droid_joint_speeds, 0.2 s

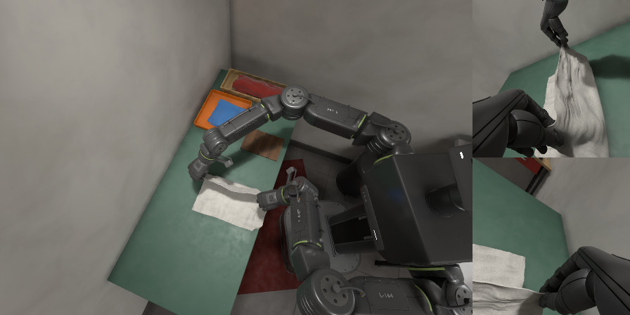R joints 85 38 -94 66 97 -47 -12, 642 -202 912, 0 0 -100, 80 60 0, 0, tips 11 32 105, 17 41 105, 4 41 106, -10 39 103, -23 40 92. L joints 104 -1 -113 108 60 -76 127, 411 -107 911, 2 -13 -99, -99 -12 0, 0, tips 14 -35 106, 19 -43 106, 5 -39 105, -10 -38 102, -24 -40 92. Torso joints 676. Base. Camera 521 89 1783, -2 -39 -92, -100 6 -1

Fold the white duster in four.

[-0.06, -0.21, -0.01, -0.15, -0.07, 0.13, 0.14, 1.00, 0.000, 0.000, 0.000, 0.000, 0.000, 0.000, 0.000, 0.000, 0.000, 0.000, 0.000, 0.000, 0.000, 0.000, 0.000, 0.21, 0.11, -0.31, 0.11, 0.04, 0.31, 0.29, 1.00, 0.000, 0.000, 0.000, 0.000, 0.000, 0.000, 0.000, 0.000, 0.000, 0.000, 0.000, 0.000, 0.000, 0.000, 0.000, -0.006, 0.000, 0.000, 0.00]
